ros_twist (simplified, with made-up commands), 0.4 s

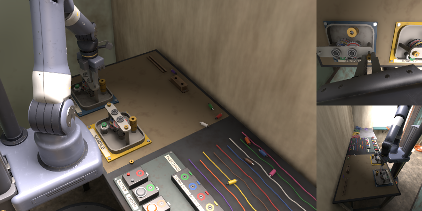R 293 274 138, 0 -1 -100, 30 -95 1, 13. Base. Camera -48 -752 939, 40 63 -67, 85 -53 1

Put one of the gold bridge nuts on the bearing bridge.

twist: {linear: {x: -0.001, y: 0.001, z: -0.008}, angular: {x: 0.01, y: 0.01, z: 0.01}}
gripper: {position: 0.000}
cmd_vel: {linear: {x: 0.000, y: 0.000}, angular: {z: 0.000}}
